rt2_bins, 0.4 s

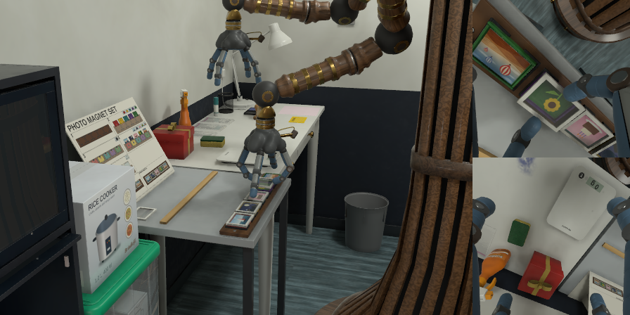R 745 -177 302, 0 0 -100, 0 100 0, 195, tips 0 -110 179, 109 0 179, 0 109 179, -109 0 179. L 430 139 39, 0 0 -100, -97 -26 0, 50, tips 0 35 165, 138 0 164, 0 -34 164, -135 0 166. Base. Camera -343 1548 631, 50 -81 -30, -85 -53 0

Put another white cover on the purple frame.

0 128 128 128 128 128 128 0 128 128 128 128 128 128 128 128 128 128 128 128 129 127 125 128 128 128 194 128 128 128 128 128 128 128 128 128 128 128 128 128 128 128
